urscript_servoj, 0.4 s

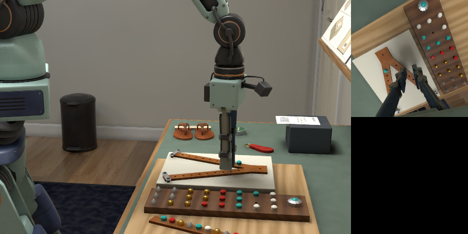R joints 33 42 7 102 -9 35 11, 476 -228 77, 1 -1 -100, -52 -86 0, 20. Torso joints 404. Base. Camera 119 -1340 498, 20 94 -27, 98 -21 0
servoj([0.5700, 0.7411, 0.1293, 1.7847, -0.1576, 0.6158, 0.1952])
rq_move(218)
set_torso([0.404])
set_base([0.000, 0.000, 0.0000])

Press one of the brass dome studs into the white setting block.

servoj([0.7685, 0.7259, 0.1597, 1.8241, -0.2017, 0.5951, -0.0707])
set_base([0.000, 0.000, 0.0001])
